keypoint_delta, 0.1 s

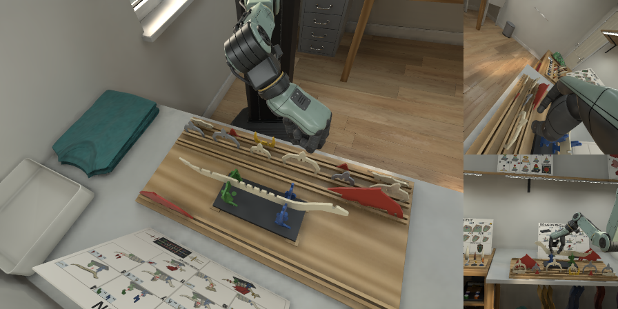R 109 491 332, 1 100 -10, 85 -6 -52, 9, tips 20 35 148, 21 75 149, 8 52 88, -13 48 79. Base. Camera 656, -12 84 53, 99 14 0

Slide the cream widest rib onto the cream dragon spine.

R505517503495500505504500501t500498500i500504500m500500501r500501500 B500500500
